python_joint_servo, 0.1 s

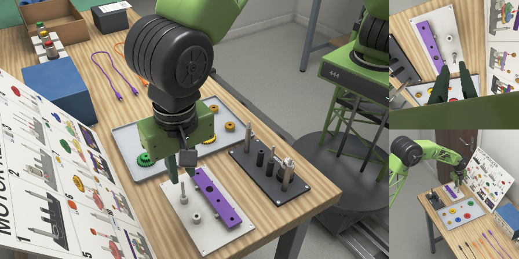R joints -5 39 91 0 49 -76, 908 80 77, 0 0 -100, 99 -15 0, 22. Torso joints 552. Camera 1102 401 514, -44 -62 -66, -80 60 -4
arm.servo_j([-0.092, 0.688, 1.597, 0.007, 0.859, -1.334])
arm.gripper.move(0.022)
torso.move(0.552)

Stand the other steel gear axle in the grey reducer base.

arm.servo_j([-0.093, 0.689, 1.599, 0.005, 0.851, -1.332])
